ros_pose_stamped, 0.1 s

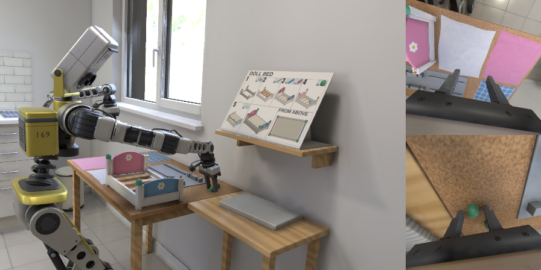R 650 -187 19, 26 0 -97, 0 100 0, 45. L 348 320 242, 9 0 -100, -1 100 0, 60. Base. Camera -316 -1362 547, 60 78 -18, 80 -60 6
right_pose: {position: {x: 0.6505, y: -0.1866, z: 0.0194}, orientation: {x: -0.001, y: 0.992, z: 0.002, w: 0.129}}
right_gripper: {position: 0.0447}
left_pose: {position: {x: 0.3478, y: 0.3201, z: 0.2416}, orientation: {x: -0.006, y: 0.999, z: 0.000, w: 0.044}}
left_gripper: {position: 0.0603}
base: {forward: 0.0000, left: 0.0000, turn_left: 0.000}

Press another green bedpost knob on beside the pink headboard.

right_pose: {position: {x: 0.6507, y: -0.1868, z: 0.0151}, orientation: {x: -0.001, y: 0.992, z: 0.001, w: 0.129}}
base: {forward: 0.0002, left: 0.0000, turn_left: 0.000}
